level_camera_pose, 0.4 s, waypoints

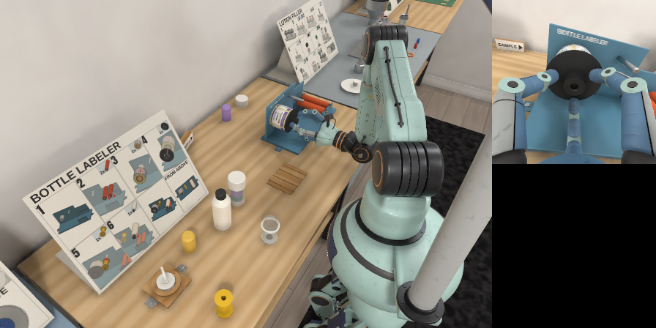R 190 758 1015, -83 -1 56, 53 30 79, 50, tips 0 -33 146, 29 16 146, -28 16 146. Base. Camera 844, 1 69 73, 100 -1 0
R548690504417499556553530579050t500500500i500500500m500500500 B500500500

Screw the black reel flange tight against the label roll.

R548690504417500556549451572047t500502500i497498499m503498499
